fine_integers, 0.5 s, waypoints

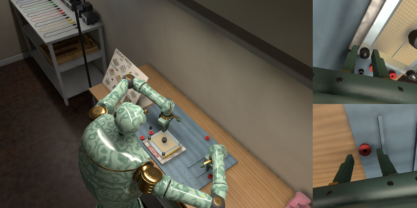R 473 -293 924, 0 0 -100, 0 100 0, 48. L 449 108 943, 0 0 -100, -97 -26 0, 29. Base. Camera -317 -775 2354, 43 55 -71, 80 -59 2
47317,-29337,92412,-41,-31410,61,4806,44856,10849,94327,-24919,19116,32,2912,0,0,0

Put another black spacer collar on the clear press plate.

47302,-29347,92411,-44,-31410,61,4806,44806,11002,97359,-24978,19075,-45,3804,22,-43,-2
